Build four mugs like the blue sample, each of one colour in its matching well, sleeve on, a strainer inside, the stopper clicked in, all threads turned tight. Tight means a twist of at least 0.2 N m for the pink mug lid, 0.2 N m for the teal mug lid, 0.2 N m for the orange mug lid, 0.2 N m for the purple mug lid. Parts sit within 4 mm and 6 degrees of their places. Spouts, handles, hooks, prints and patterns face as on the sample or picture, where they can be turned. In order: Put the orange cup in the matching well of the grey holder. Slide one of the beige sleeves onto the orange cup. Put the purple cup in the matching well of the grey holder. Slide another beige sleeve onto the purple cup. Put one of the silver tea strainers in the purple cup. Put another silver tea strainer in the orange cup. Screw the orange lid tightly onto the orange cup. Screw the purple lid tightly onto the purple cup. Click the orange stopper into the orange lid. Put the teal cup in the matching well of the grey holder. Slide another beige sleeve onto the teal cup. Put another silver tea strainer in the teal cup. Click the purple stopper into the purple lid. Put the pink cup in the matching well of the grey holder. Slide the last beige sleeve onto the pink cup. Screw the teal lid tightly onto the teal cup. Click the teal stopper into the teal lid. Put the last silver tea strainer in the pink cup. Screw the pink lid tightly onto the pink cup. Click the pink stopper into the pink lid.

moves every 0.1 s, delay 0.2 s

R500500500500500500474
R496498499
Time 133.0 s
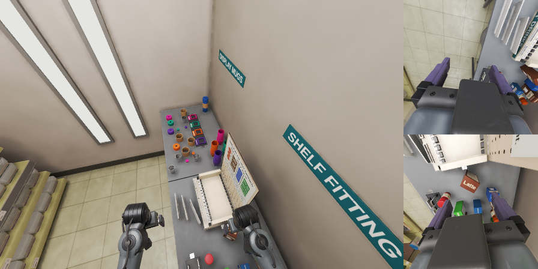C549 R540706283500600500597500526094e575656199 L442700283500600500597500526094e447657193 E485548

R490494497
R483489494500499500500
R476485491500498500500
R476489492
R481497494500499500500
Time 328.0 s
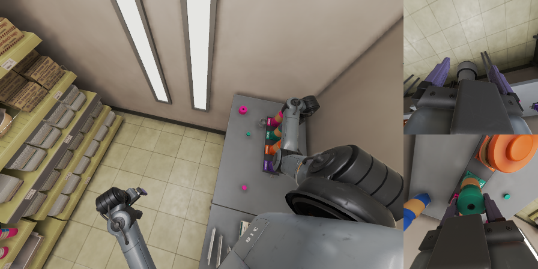C565 R622696355500600500407500462058e580639286 L418690252500600500570500571094e467646177 E454565

R500501500500552500500e499500500
R500501500500552500500e499501500
R500501500500549500500e499500500
R500501499500535500500
R500501499500520500500
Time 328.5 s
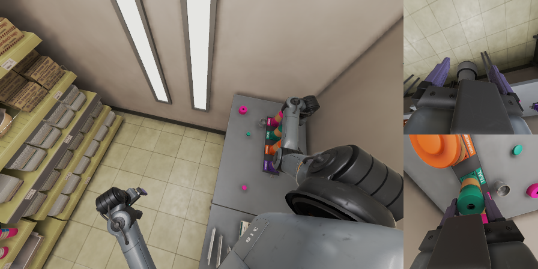C565 R623696355500600500417500556058e581639287 L418690252500600500570500571094e467646177 E454565

R500500500500509500500
hold
hold
hold
R500500500500500500510
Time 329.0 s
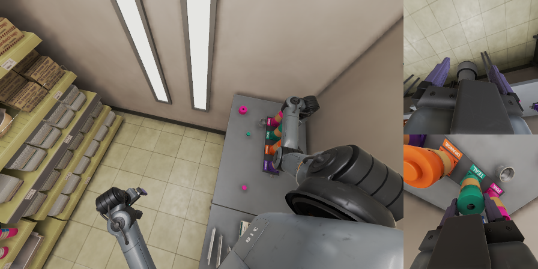C565 R623696355500600500443500582058e581639288 L418690252500600500570500572094e467646177 E454565

R500500500500500500509
hold
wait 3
R500500500500488500500
R500500500500468500500
R500501499500454500500
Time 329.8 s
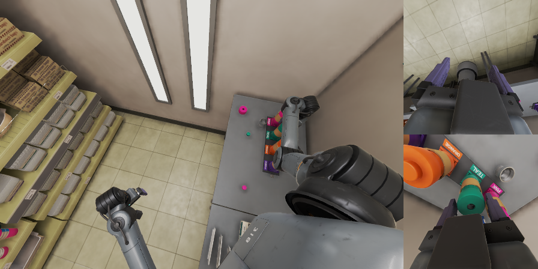C565 R623696355500600500443500582068e581639288 L418690252500600500570500571094e467646177 E454565

R500500500500449500500
R500500500501449500500
R500500500501450500500
R500500500500450500500
R500500500500449500500
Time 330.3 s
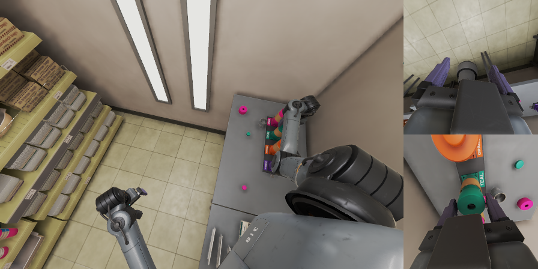C565 R623696355500600500401500515067e578641283 L418690252500600500570500571094e467646177 E454565

R500500500500449500500
R499500500500450500500
R499500500500450500500
R500499500500450501500
R500499500500450501500
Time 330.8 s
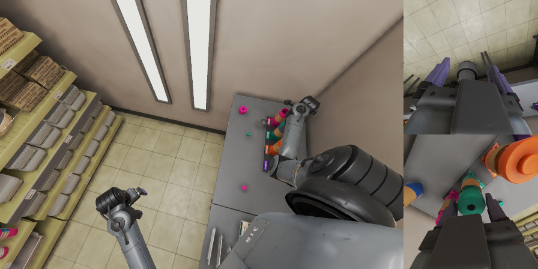C565 R623696355500600500432500427067e576643279 L418690252500600500570500572094e467646177 E454565

R500500500500450500500
R500501500500449500500
R500500500500449500500
R500500500501450500500
R500500500500450500500
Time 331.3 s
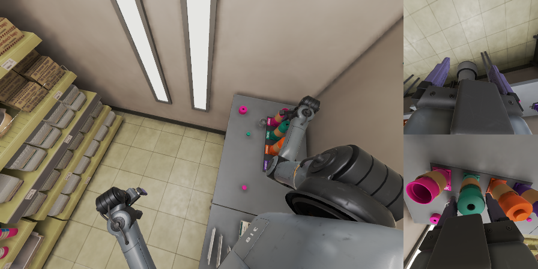C565 R622696355500600500521500402067e574643278 L418690252500600500570500572094e467646177 E454565

R500500500500461500500
R500499501500482500500
R500500500500496500500
hold
R500500500500501500488
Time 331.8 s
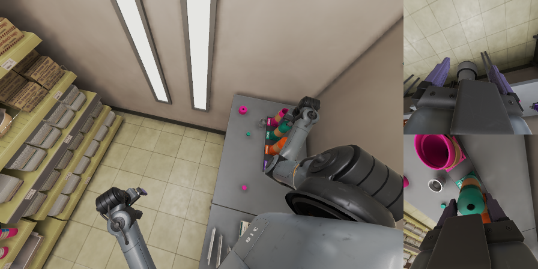C565 R622696355500600500582500442067e573643279 L418690252500600500570500571094e467646177 E454565

R500500500
hold
hold
hold
hold
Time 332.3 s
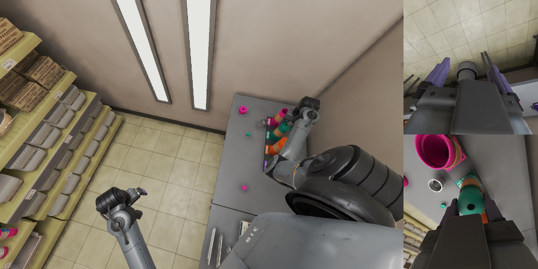C565 R623696355500600500582500442058e573643279 L418690252500600500570500572094e467646177 E454565

R500500500500511500500
R500500500500531500500
R500501500500545500500
R500501500500549500500
R500501500500549500500
R500501500500549500500
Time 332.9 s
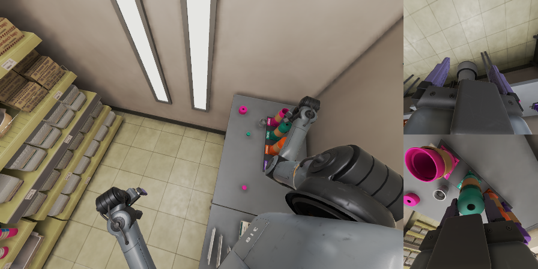C565 R623696355500600500552500415058e574643278 L418690252500600500570500571094e467646177 E454565

R500501500500549500500
R500501500500549500500
R500501500500549500500e500500501
R500501500500549500500
R500501500501549500500
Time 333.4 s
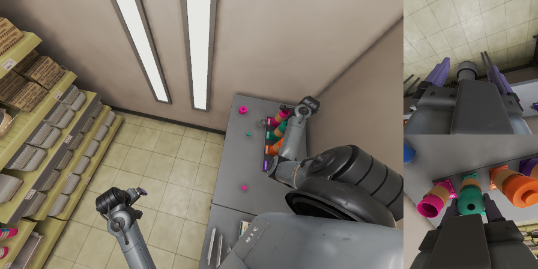C565 R623696355500600500462500408058e575643279 L418690252500600500570500571094e467646177 E454565

R500501500500549500500
R500501500500549500500
R500501500500549500500
R500501500500549500500
R500501500500549500500
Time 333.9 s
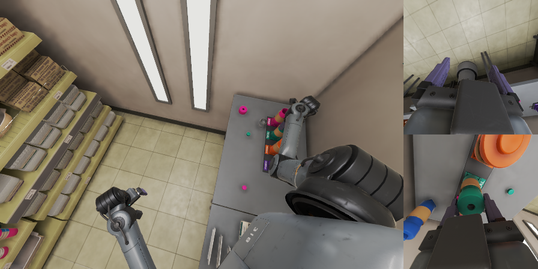C565 R623696355500600500403500476058e577642281 L418690252500600500570500571094e467646177 E454565

R500501500500550500500
R500501500500550500500
R500501500500541500500
R500501500499527500500
R500500500499514500500
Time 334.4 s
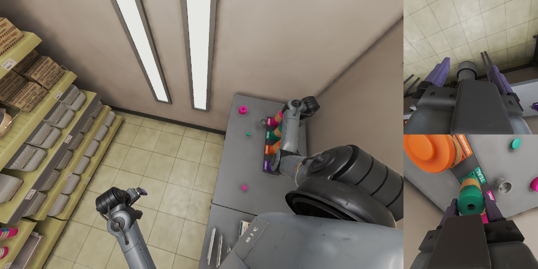C565 R623696355500600500424500565059e579640285 L418690252500600500570500572094e467646177 E454565

R500500500500506500500
hold
hold
R500500500500501500516
hold
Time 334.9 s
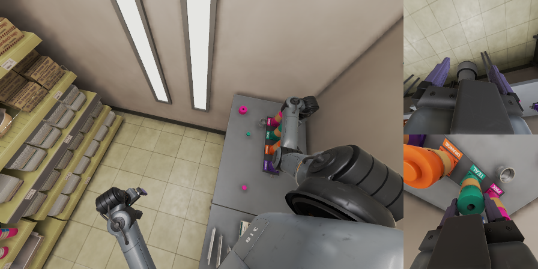C565 R623696355500600500443500582058e580639288 L418690252500600500570500571094e467646177 E454565

hold
hold
hold
hold
R500496500500498500500
R500489500500493500500
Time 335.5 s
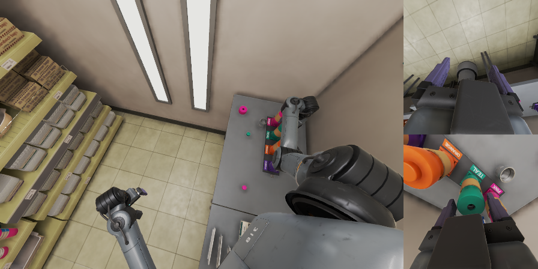C565 R622696355500600500443500582074e580639288 L418690252500600500570500572094e467646177 E454565

R498481500500488500500
R493475501500482500500
R482477502500478500467
R468486502500475501500
R459497503500473501500
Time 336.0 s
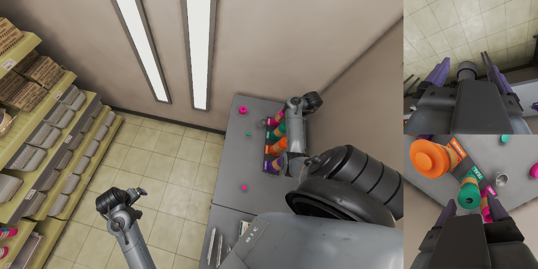C565 R620687355500600500426500568074e587638283 L418690252500600500570500571094e467646177 E454565

R456505504500473500500
R459516504500473500500
R465529503500472501500
R469538502500471501500
R471541503500472500500
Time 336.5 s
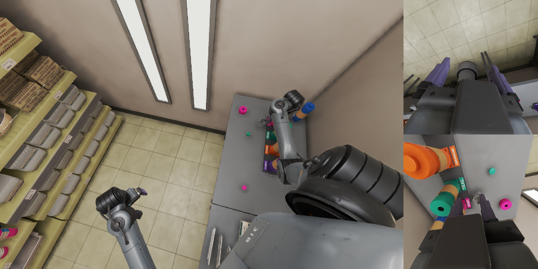C565 R599690357500600500403500523041e583641277 L418690252500600500570500571094e467646177 E454565

R473541503501472500500
R473541503501472500500
R474541502500473500500
R478538502500475499500e480500499
R484531501501480500500e488500498
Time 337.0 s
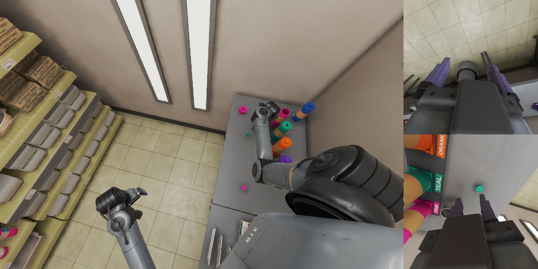C565 R583713358499600499405499469041e560644278 L418690252500600500570500572094e467646177 E454565

R491522500501486500500
R497512500501492500500
R500504501
R500500500
hold
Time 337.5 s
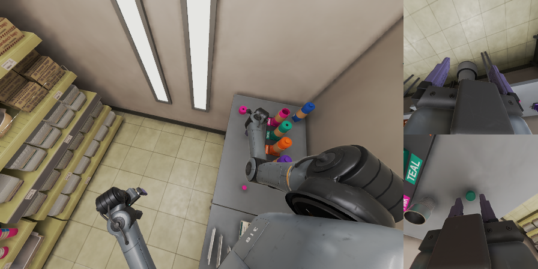C565 R577725359500600500418500443041e553644278 L418690252500600500570500571094e467646177 E454565

hold
R501506500
R501512500
R500513500
R500511500
